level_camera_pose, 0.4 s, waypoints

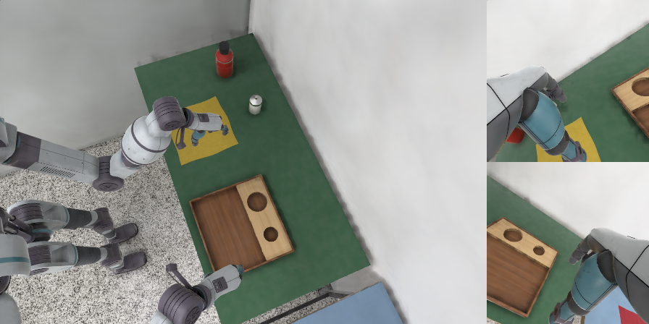R -22 1074 2, 0 100 0, 93 0 38, 68, tips 22 -5 154, 22 113 155, 8 54 93. L -84 1100 502, 0 100 1, -93 0 -38, 68, tips 22 5 153, 22 -113 155, 8 -55 93. Base. Camera 1387, 3 94 34, 100 -4 0
R494768250500600500593500538068t500500500i500500500m500500500 L479775376500600501407500462068t500500500i500500500m500500500 B500500500

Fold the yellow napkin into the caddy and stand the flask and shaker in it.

R490779273500600500592500538045t500516499i502483486 L474785387502600501408502462045t500484499i502517486
